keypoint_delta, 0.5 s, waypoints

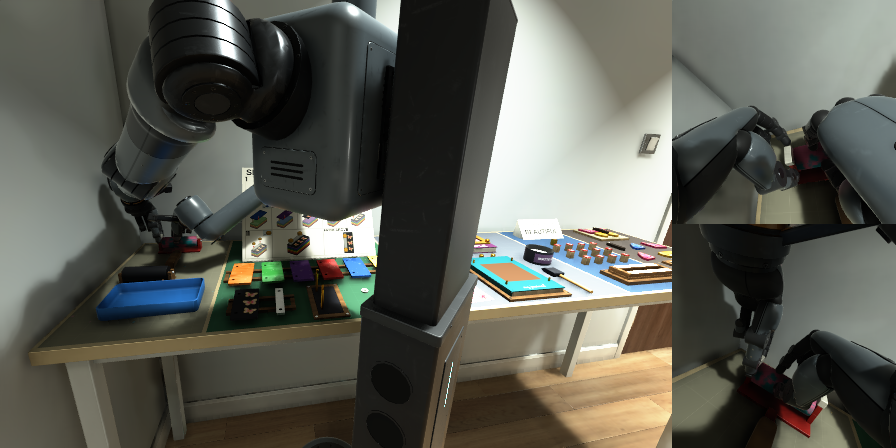R -490 342 910, -38 88 27, -33 -40 86, 3, tips 17 35 123, 25 65 126, 6 44 75, -13 40 67. L -547 338 906, 18 98 6, 51 -5 -86, 22, tips 17 -20 123, 26 -73 125, 6 -44 75, -13 -40 67. Base. Camera 389, 1 29 96, 100 -4 0

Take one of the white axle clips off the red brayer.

R498516504503501500506505493t500503499i499490497m500500498r500500497 L496504503504499494499500502t500500500i500500500m500500500r500500499 B500500500
